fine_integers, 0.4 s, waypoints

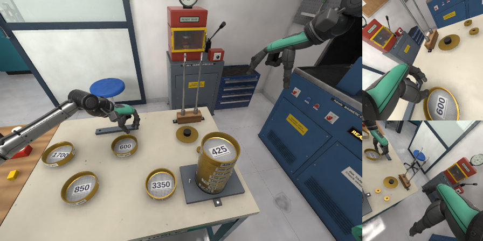R 514 -367 1108, -1 -1 -100, 87 48 -1, 96, tips 15 -12 123, 24 105 124, 6 106 125, -10 40 66, -21 39 60. L 594 99 878, 0 -2 -100, -70 71 -2, 20, tips 15 -30 125, 24 -64 125, 6 -65 125, -10 -40 66, -22 -39 59. Base. Camera 132 -16 1321, 72 -15 -67, -18 -98 2
51401,-36653,110784,-15914,-27021,151,9600,1505,-1228,12299,2375,10539,12434,614,10630,12534,-969,4046,6616,-2121,3916,6000,59381,9879,87806,11939,-29005,330,1968,1508,-2973,12477,2395,-6424,12514,650,-6458,12498,-994,-4006,6592,-2158,-3868,5936,0,0,0

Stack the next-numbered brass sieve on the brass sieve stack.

51389,-36679,110777,-15912,-27020,148,9600,1492,-1200,12307,2381,10544,12432,543,10631,12533,-972,4060,6608,-2092,3834,6063,59342,9912,84372,12084,-28988,320,1988,1507,-2984,12477,2393,-6430,12513,647,-6376,12468,-999,-4002,6583,-2135,-3862,5939,4,9,3
